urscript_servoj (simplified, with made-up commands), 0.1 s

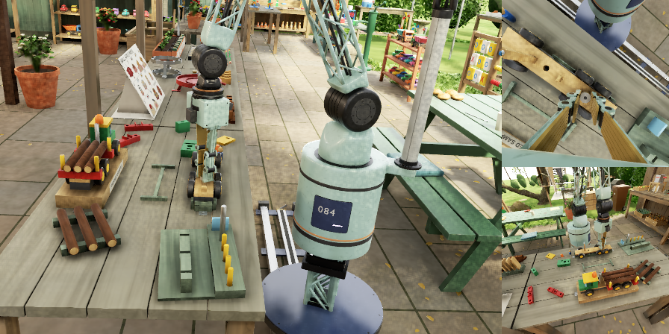R joints 52 24 140 0 17 167, 322 -378 83, 0 0 -100, 64 77 0, 25. Torso joints 34. Base. Camera 1509 122 667, -88 -26 -40, -32 95 7
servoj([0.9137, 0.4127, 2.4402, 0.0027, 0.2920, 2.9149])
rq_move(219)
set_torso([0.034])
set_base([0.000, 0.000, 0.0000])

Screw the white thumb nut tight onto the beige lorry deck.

servoj([0.9137, 0.4127, 2.4401, 0.0030, 0.2921, 2.9376])
rq_move(255)
set_base([0.000, 0.000, -0.0002])
